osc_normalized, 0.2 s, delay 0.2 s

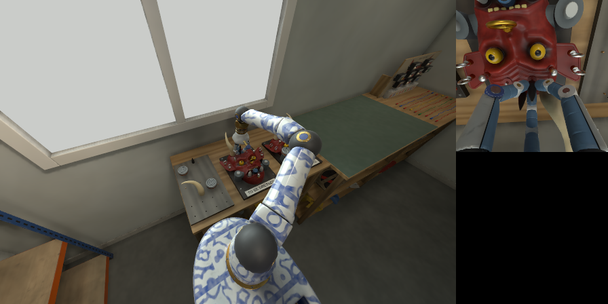R 521 -255 967, 0 0 -100, 62 78 0, 11, tips 0 -14 146, 12 7 146, -12 6 146. Base. Camera 10 112 1612, 60 -34 -72, -49 -87 0

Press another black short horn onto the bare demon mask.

[0.002, 0.001, -0.025, 0.000, 0.000, 0.000, 1.00, 0.000, 0.000, 0.000, 0.000, 0.000, 0.000, 0.000, 0.000, 0.000, 0.000, 0.000, 0.000]
